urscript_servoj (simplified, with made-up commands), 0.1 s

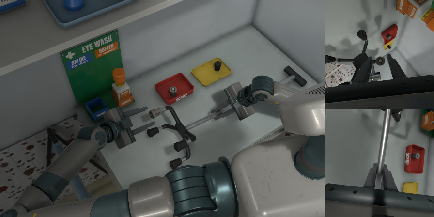R joints 39 29 -59 116 -135 77 -44, 546 -11 59, 27 44 -86, 86 28 42, 18. L joints 6 73 -28 123 97 -25 110, 515 269 165, 50 -72 -48, 84 27 47, 49. Torso joints 796. Base. Camera -206 353 1227, 57 -11 -81, -19 -98 0
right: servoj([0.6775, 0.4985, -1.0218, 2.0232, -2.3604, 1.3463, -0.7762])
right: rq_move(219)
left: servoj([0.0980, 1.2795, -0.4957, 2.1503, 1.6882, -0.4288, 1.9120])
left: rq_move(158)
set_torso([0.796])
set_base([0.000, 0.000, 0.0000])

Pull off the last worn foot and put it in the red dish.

right: servoj([0.6720, 0.5035, -1.0142, 2.0286, -2.3544, 1.3364, -0.7729])
right: rq_move(254)
left: servoj([0.1767, 1.2069, -0.5480, 2.1596, 1.5144, -0.4724, 2.0719])
left: rq_move(160)
set_base([0.000, 0.000, -0.0003])
